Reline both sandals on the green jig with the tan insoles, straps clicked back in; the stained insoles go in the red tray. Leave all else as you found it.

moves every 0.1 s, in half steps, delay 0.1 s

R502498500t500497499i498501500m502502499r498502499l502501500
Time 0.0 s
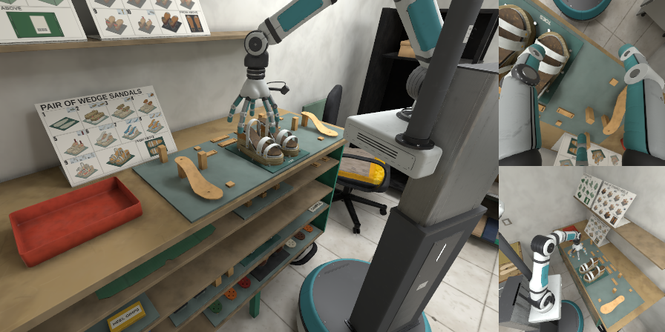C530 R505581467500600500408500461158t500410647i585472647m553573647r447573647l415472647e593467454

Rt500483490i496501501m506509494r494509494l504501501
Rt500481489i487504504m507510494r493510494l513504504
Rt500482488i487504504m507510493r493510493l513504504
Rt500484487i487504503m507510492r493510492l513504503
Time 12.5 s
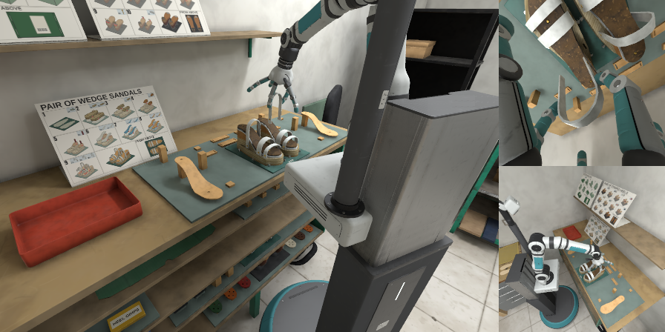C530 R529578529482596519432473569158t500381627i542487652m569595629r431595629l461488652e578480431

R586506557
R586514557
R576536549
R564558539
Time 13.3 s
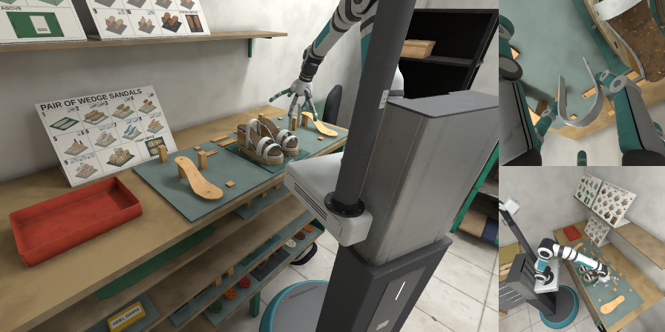C530 R554598547481597518432474569158t500381627i542487652m569595629r431595629l461488652e581485448

R502528498
hold
R502498498
hold
hold
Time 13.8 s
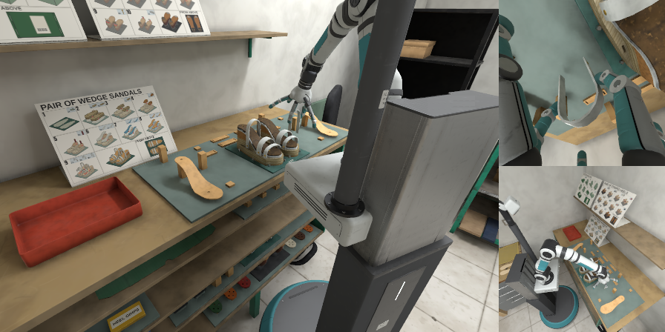C530 R554604547482596519433474569158t500381627i542487652m569595629r431595629l461488652e580487451

hold
hold
R500498498
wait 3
R504508499500500502500
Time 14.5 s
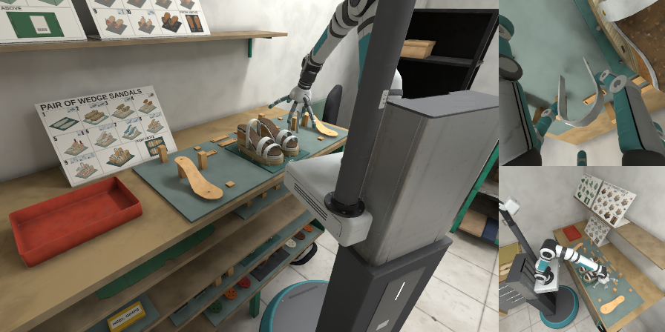C530 R554604547482596519432474569158t500381627i542487652m569595629r431595629l461488652e580487451

R506516499
R506518499500500502500
R503516497
R502514498
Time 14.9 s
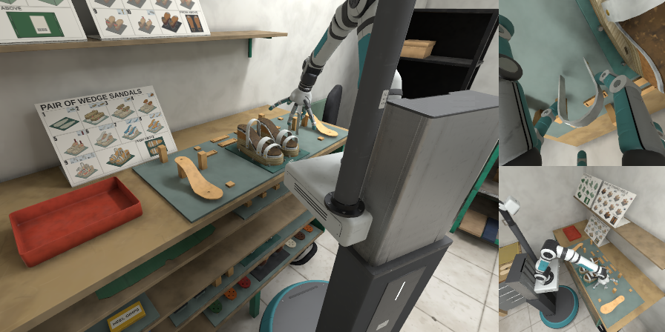C530 R554606547481596519433473569158t500381627i542487652m569595629r431595629l461488652e580488452

R502508498
R502502498
hold
hold
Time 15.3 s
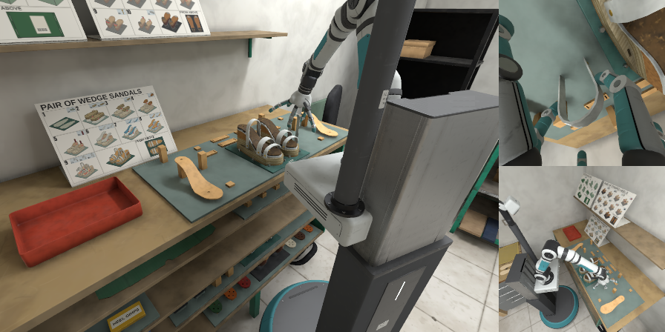C530 R554608546481596519433473569158t500381627i542487652m569595629r431595629l461488652e580488453

Ri503499500l492497500
R502500500i506498499l493498499
Rl494498499
Ri505498498l495498498
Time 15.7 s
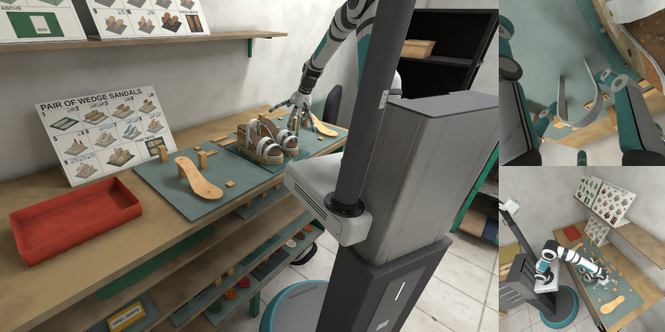C530 R554609547481596519433473569158t500381627i546485652m569595629r431595629l455486651e580488453

Ri505498498l495498498
Ri504498498l495498498
Ri503499498l497498498
Rl499499498
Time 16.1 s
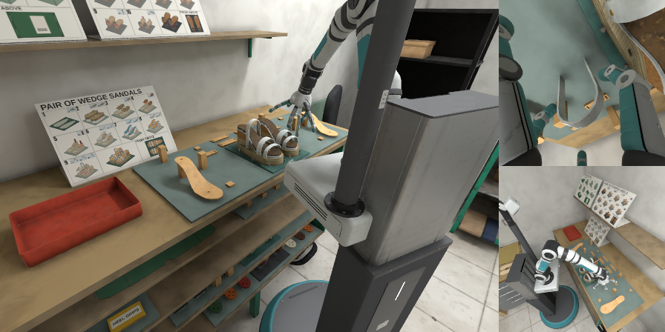C530 R554609547481596519433473569158t500381627i550484650m569595629r431595629l450485649e580488453

Ri500500498l501500498
Ri499500499
Ri498501498l501500499
hold
R502494498
R502472498
R502446498
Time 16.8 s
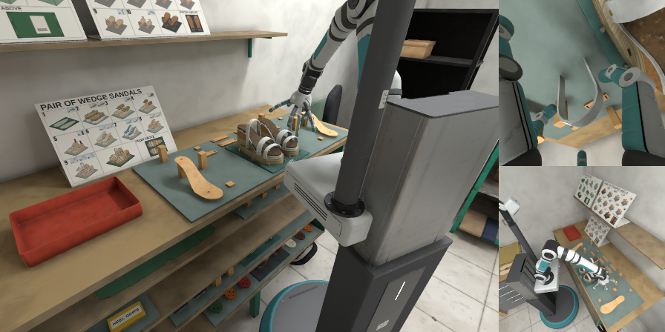C530 R554606547480596519433473569158t500381627i549484647m569595629r431595629l452484647e580488452

R500420498
R495408495
R475418479
R453438461498500500500
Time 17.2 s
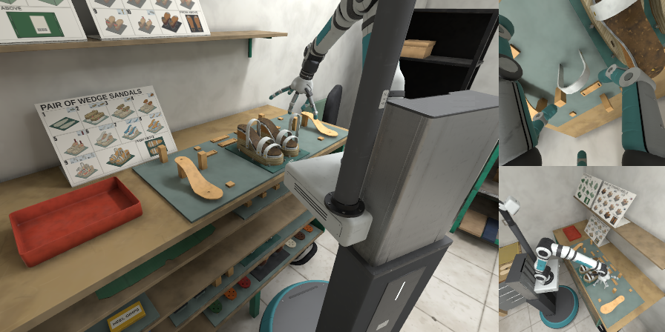C530 R553591546481596519433473569158t500381627i549484647m569595629r431595629l452484647e581485445

R433466447
R425488438
R423496435
R423496435500500500500
